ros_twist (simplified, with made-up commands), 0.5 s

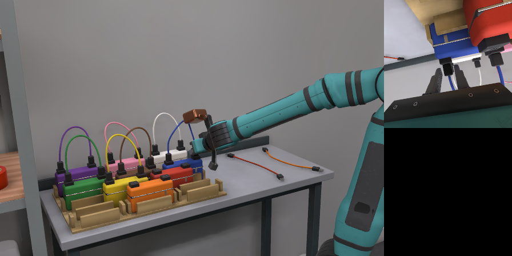R 616 32 126, 82 -28 -49, 32 95 0, 30. Base. Camera -441 1145 645, 67 -69 -27, -72 -69 -3

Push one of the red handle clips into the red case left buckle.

twist: {linear: {x: -0.051, y: 0.000, z: 0.050}, angular: {x: 0.06, y: 0.11, z: -0.02}}
gripper: {position: 0.030}
cmd_vel: {linear: {x: 0.000, y: 0.000}, angular: {z: 0.000}}
